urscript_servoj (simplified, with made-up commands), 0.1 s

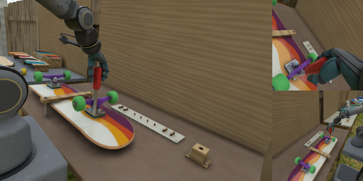R joints -16 -26 0 137 -1 32 2, 367 100 235, -1 0 -100, 97 25 0, 39, tips 13 14 105, 18 65 106, 4 65 106. Torso joints 585. Base. Camera 33 -398 377, 72 64 -28, 68 -72 14
servoj([-0.2789, -0.4507, -0.0007, 2.3998, -0.0222, 0.5525, 0.0433])
rq_move(133)
set_thumb([0.013, 0.014, 0.105])
set_index([0.018, 0.065, 0.106])
set_middle([0.004, 0.065, 0.106])
set_torso([0.585])
set_base([0.000, 0.000, 0.0000])

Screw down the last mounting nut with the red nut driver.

servoj([-0.7476, -0.3942, -0.5915, 2.2896, 0.2950, 0.7075, -0.8995])
rq_move(132)
set_thumb([0.012, 0.014, 0.104])
set_index([0.017, 0.065, 0.106])
